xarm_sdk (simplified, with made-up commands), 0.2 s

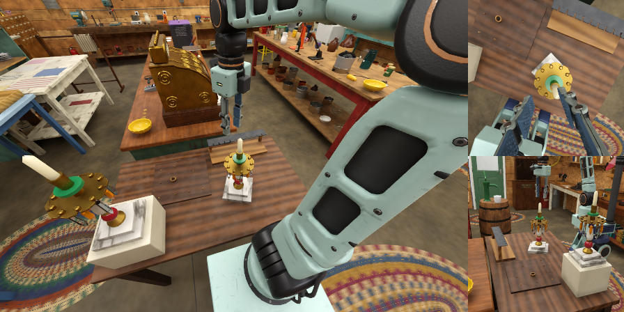R 411 6 1206, 1 0 -100, 61 -79 1, 45. Base. Camera -4 114 1523, 65 -18 -74, -27 -96 0
arm.set_servo_cartesian([411.1, 6.3, 1206.4, 179.6, -0.4, 37.5])
arm.set_gripper_position(279)
base.move(0.0, 0.0, 0.0)

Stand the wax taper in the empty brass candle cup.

arm.set_servo_cartesian([415.5, 37.3, 1212.5, 179.8, -0.2, 37.5])
